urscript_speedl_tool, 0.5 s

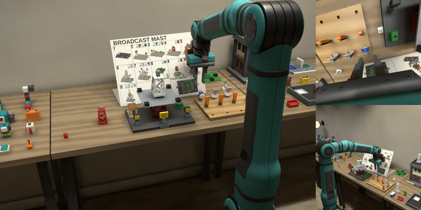R 180 595 1310, -1 100 0, -96 -1 -28, 28. Camera 707, 0 48 88, 100 0 0

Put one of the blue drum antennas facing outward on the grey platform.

speedl(in_tool([-0.001, -0.010, 0.035, 0.00, 0.00, 0.00]), a=5)
rq_move(190)
